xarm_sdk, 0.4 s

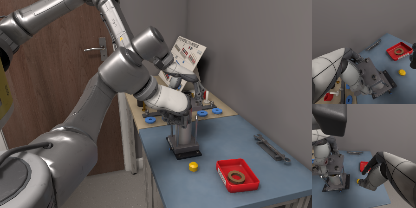R 627 -196 183, 18 39 -90, 91 -42 0, 7, tips 16 34 134, 17 67 135, 6 47 80, -11 44 72. L 696 -80 179, 1 -1 -100, -100 0 -1, 85, tips 10 -1 135, 25 -104 137, 7 -101 135, -11 -101 131. Base. Camera 444 -740 500, 21 89 -42, 97 -24 -2
right.set_servo_cartesian([627.1, -195.8, 183.1, -179.9, -25.3, 65.2])
right.set_gripper_position(58)
right.move_thumb(15.8, 33.9, 133.9)
right.move_index(16.9, 67.1, 135.2)
right.move_middle(6.5, 47.3, 80.1)
right.move_ring(-11.1, 43.7, 71.6)
left.set_servo_cartesian([696.0, -80.0, 178.9, -179.7, -0.6, -90.0])
left.set_gripper_position(699)
left.move_thumb(10.4, -1.0, 134.6)
left.move_index(24.7, -103.6, 137.4)
left.move_middle(6.8, -101.3, 135.3)
left.move_ring(-10.9, -101.4, 131.3)
base.move(0.0, 0.0, 0.0)

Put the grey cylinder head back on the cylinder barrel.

right.set_servo_cartesian([626.8, -195.7, 183.4, -179.9, -25.3, 65.3])
right.set_gripper_position(60)
right.move_thumb(15.7, 33.9, 133.9)
right.move_index(16.7, 67.9, 135.3)
right.move_middle(6.4, 47.2, 80.0)
right.move_ring(-10.6, 43.5, 71.6)
left.set_servo_cartesian([695.6, -79.8, 164.1, -179.6, -0.5, -90.0])
left.set_gripper_position(575)
left.move_thumb(6.4, -35.0, 132.6)
left.move_index(23.4, -90.3, 139.1)
left.move_middle(6.6, -87.6, 134.3)
left.move_ring(-9.9, -94.4, 132.3)
base.move(0.2, 0.0, 0.0)
